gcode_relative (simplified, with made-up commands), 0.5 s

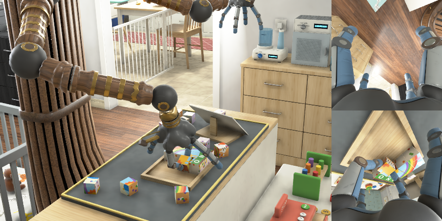R 669 -367 65, 5 39 -92, 10 91 39, 38, tips 0 -29 179, 131 0 169, 0 28 180, -132 0 168. L 574 755 290, 0 0 -100, 0 -100 0, 195, tips 0 110 179, 110 0 179, 0 -110 179, -110 0 179. Base. Camera 1180 -1656 801, -38 85 -37, 92 39 -4

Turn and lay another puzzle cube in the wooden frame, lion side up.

T1 G91 G1 X1.5 Y12.6 Z-0.1 A0.0 B0.0 C0.0 S47.6
T1 M100 (thumb) 0.0 -3.3 0.1
T1 M100 (index) 9.6 0.0 -7.0
T1 M100 (middle) 0.0 5.4 0.0
T1 M100 (ring) -8.9 0.0 -6.0
